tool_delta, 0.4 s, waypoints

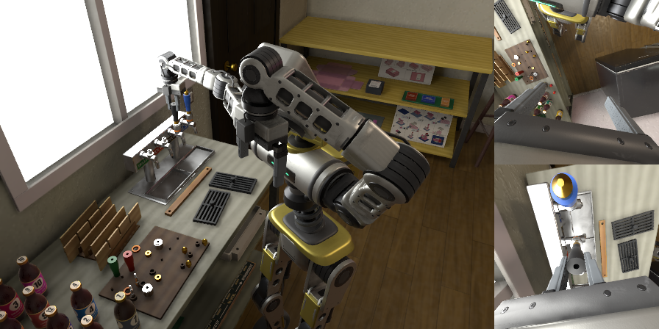R -324 809 1520, 1 100 0, 93 -1 -36, 28. L 20 481 651, 0 100 0, 57 0 -82, 110. Base. Camera 1124, -1 59 81, 100 1 0

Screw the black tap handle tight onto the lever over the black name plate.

R500499500501499603472 L500500500 B500500501
